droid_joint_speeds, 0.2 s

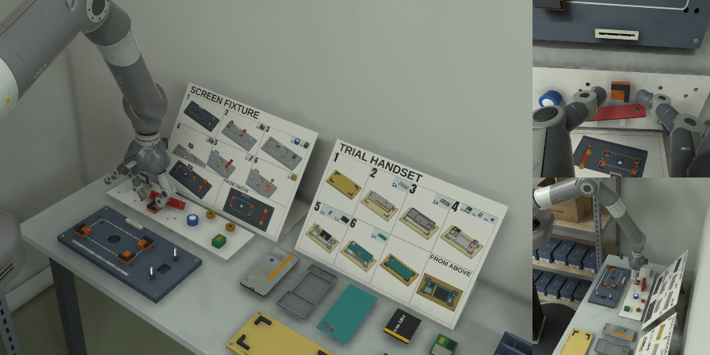R joints 9 59 7 91 -20 36 -79, 646 -39 60, 0 0 -100, 27 96 0, 37, tips 0 -31 176, 30 124 157, 0 29 178, -30 123 158. Torso joints 901. Base. Camera -378 -623 964, 79 21 -58, 31 -95 8

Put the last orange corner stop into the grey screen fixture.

[-0.01, 0.11, -0.01, -0.05, 0.00, -0.06, 0.03, 0.75, 0.000, 0.000, 0.000, 0.000, 0.000, 0.000, 0.000, 0.000, 0.000, 0.000, 0.000, 0.000, 0.000, 0.000, 0.000, 0.00]
